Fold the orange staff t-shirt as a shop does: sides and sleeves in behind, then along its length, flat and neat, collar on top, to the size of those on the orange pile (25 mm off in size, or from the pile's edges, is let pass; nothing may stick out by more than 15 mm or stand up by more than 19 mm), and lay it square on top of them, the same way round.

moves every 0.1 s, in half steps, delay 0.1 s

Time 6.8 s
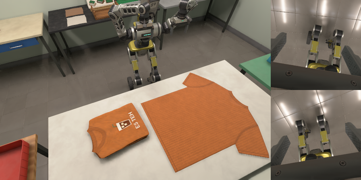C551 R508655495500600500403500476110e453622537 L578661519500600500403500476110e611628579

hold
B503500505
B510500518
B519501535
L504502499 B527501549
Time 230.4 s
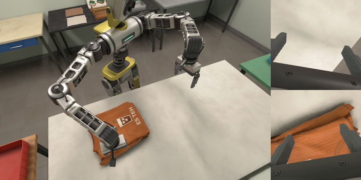C551 R465696302499600503407501464090e409626345 L556647378503600499447503585110e559602450

R495536479505490502500
R497536486505490502500
R499538492503494503500
R501542496505498502500
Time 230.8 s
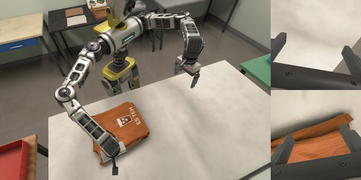C551 R464706298497600507410500457090e417630343 L556647378503600499447503585110e559602450

R501546497505500502500
R499548498505500502500
R500548500505500502500
R500546500505500502500
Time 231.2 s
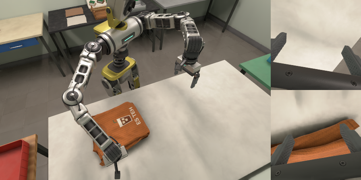C551 R464715298495599511410500456090e421634342 L556647378503600499447503585110e559602450

R500544500503500503500
R500540500503500503500
R500524500
hold
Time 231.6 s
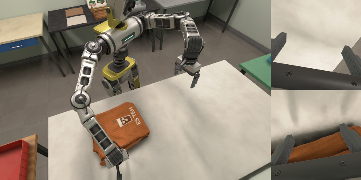C551 R464724298493599514410500457090e429640342 L556647378503600499447503585110e559602450

hold
R498498501
R497500503503500501500
R498500505505500502500
R498500507505500502500
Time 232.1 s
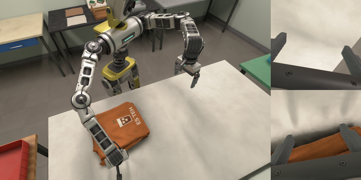C551 R463724298492599515410500456090e429640342 L556647378503600499447503585110e559602450

R498500507505500502500
R496500508505500502500
R494500508505500502500
R494500508507500502500
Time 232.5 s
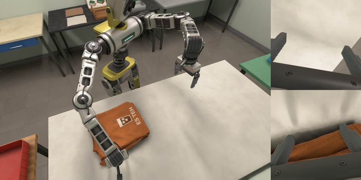C551 R463724300491598519410500456090e430640342 L556647378503600499447503585110e559602450

R495500510508500504500
R497500510508500504500
R495500510508500504500
R493500511506500504500
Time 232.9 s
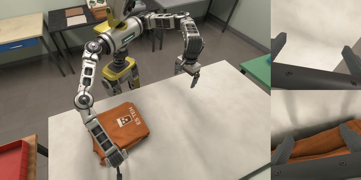C551 R462724301489596524410500456090e431641342 L556647378503600499447503585110e559602450

R494498513506500504500
R496498512507500502500
R495498510507500502500
R493498511506500504500
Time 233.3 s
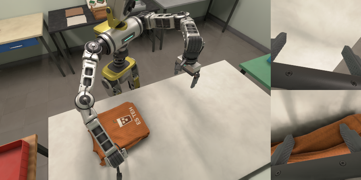C551 R461724304486595529410500457090e432641343 L556647378503600499447503585110e559602450

R495498510505500502500
R496498512505500502500
R494498513505500502500
R493498511505500502500
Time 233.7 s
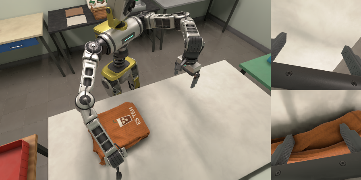C551 R460723306484593532410500457090e432641343 L556647378503600499447503585110e559602450

R495498510505500502500
R497498510
R497500510503500501500
R496500506503500501500
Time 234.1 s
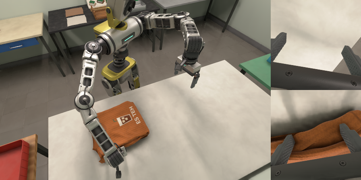C551 R459723308483592535410500457090e431641343 L556647378503600499447503585110e559602450

R497500503503500501500
hold
hold
hold
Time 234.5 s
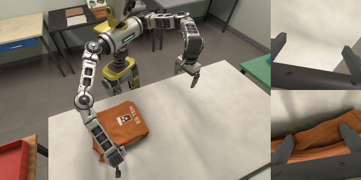C551 R458723309483591537410500457090e431641343 L556647378503600499447503585110e559602450

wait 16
R501498497
R502496495498500501500
R506494492496500499500
R505492490495500498500
R506492487497500497500
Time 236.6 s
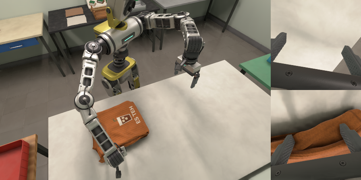C551 R459722308483592535410500457090e431641342 L556647378503600499447503585110e559602450

R506492487495500498500
R507492489495500498500
R506492487492500496500
R506494487492500496500
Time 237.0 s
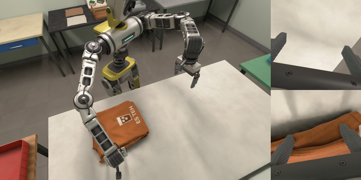C551 R460720305485593532410500457090e431640342 L556647378503600499447503585110e559602450

R506494487492500496500
R506494487492500496500
R505494490494500496500
R506496492495500498500
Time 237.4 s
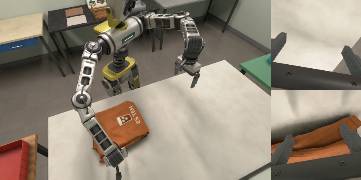C551 R461719302488596526410500457090e429638342 L556647378503600499447503585110e559602450

R506496492495500498500
R504498492495500498500
R502498493
R501498497497500499500
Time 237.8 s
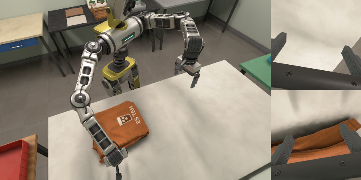C551 R462718301489597523410500457090e428638342 L556647378503600499447503585110e559602450

hold
hold
hold
R497492499497502499520
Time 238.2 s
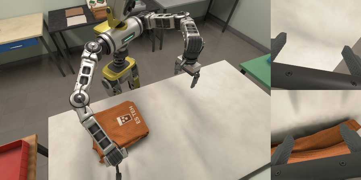C551 R463718301490597522410500457090e428637342 L556647378503600499447503585110e559602450

R493480498495506498500
R491474499492510496500
R492474501492510494500
R492472501492510494500
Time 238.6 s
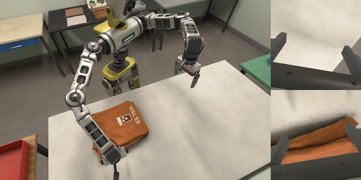C551 R461713300493598518408500462110e420634342 L556647378503600499447503585110e559602450

R489470499492510494500
R487470500491510493500
R487470500489512493500
R485470499489512493500
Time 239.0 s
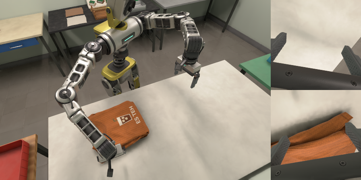C551 R459707300499599511405502469110e411630344 L556647378503600499447503585110e559602450

R483474500489512493500
R481478500493514492500
R480482503497518492500
R478484503504520492500
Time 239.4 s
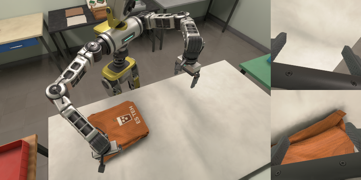C551 R455702300504600504403505477110e404628347 L556647378503600499447503585110e559602450

R474486505509520490500
R470486506513520489500
R467486507513520489500
R464486506513522489500
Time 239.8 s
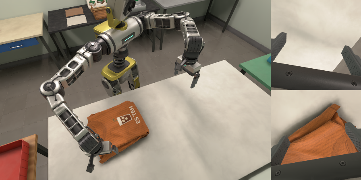C551 R450699301512599509401513493110e398626350 L556647378503600499447503585110e559602450

R462486507513522489500
R461486505513522489500
R460488505513524489500
R458488508513524489500
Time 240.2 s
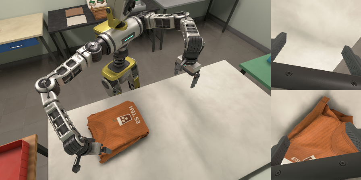C551 R442695303522596515403521511110e392625353 L556647378503600499447503585110e559602450

R458490508513524489500
R458490508513524489500
R459492510513524489500
R462494511515522488500
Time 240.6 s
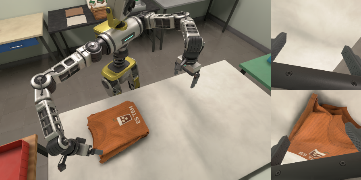C551 R433693304534592519409527531110e386623357 L556647378503600499447503585110e559602450

R463494511515522488500
R466494512514524491500
R469496513514522491500
R470498517518520490500
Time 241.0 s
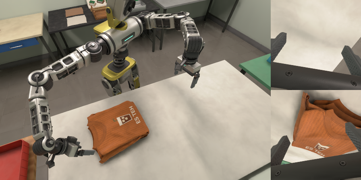C551 R424691307546586522420530552110e382621362 L556647378503600499447503585110e559602450

R472498518523516488500
R472500518524516490500
R475500519524514490500
R475500519522514490500
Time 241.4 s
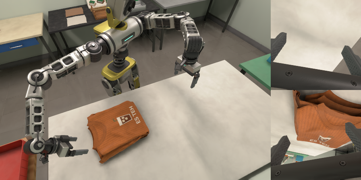C551 R418691310555579528429527564110e382621362 L556647378503600499447503585110e559602450

R477502519522514490500
R477502520522514490500
R479504520520514491500
R479504520518512492500
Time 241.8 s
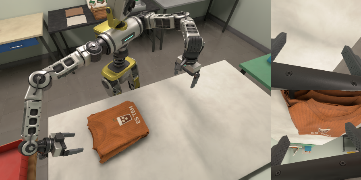C551 R412691315565567534439520577110e383622361 L556647378503600499447503585110e559602450

R479504520518512492500
R481504519518512492500
R483504519519510493500
R484504516517510494500
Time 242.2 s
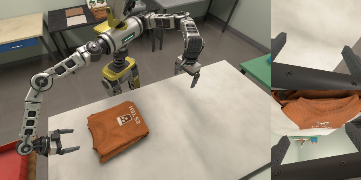C551 R409692319572559536447513584110e384623360 L556647378503600499447503585110e559602450

R486504515514510493500
R489504517514508493500
R488504515513508495500
R490506514513508495500
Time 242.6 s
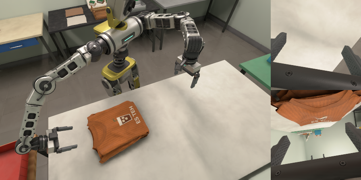C551 R405693323578550538454504589110e386626358 L556647378503600499447503585110e559602450

R489506512511508494500
R494504506
R499500503
hold
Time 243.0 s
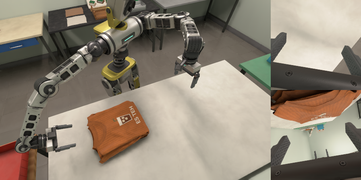C551 R404694325581545537458500591110e387628357 L556647378503600499447503585110e559602450

hold
hold
hold
R503502497505504502492
R506504494511508507500
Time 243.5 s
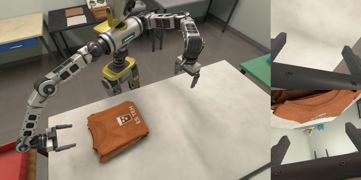C551 R404694325581546537458500591110e387628357 L556647378503600499447503585110e559602450

R509506490513510508492
R511506488513512508492
R511508488514514510492
R511508488517516511492
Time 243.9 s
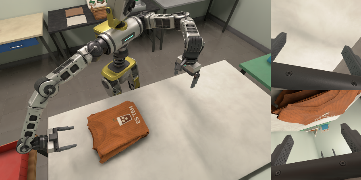C551 R405695323581547535465490593094e388628357 L556647378503600499447503585110e559602450

R512508485518516511492
R514510485518516511492
R514512485519518512492
R514512485520518514492
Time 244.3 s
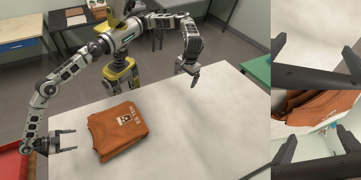C551 R408697320581549532478475594078e388629356 L556647378503600499447503585110e559602450

R514510485522518514492
R516512484522520514492
R516514484522522516492
R516514484524522515492
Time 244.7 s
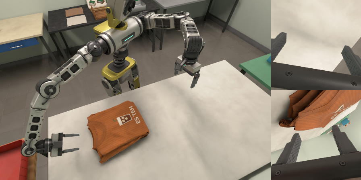C551 R411700317580552528495458591062e389629356 L556647378503600499447503585110e559602450

R516512484524522515492
R516514484524522515500
R514514485524522513500
R516514484523524511500
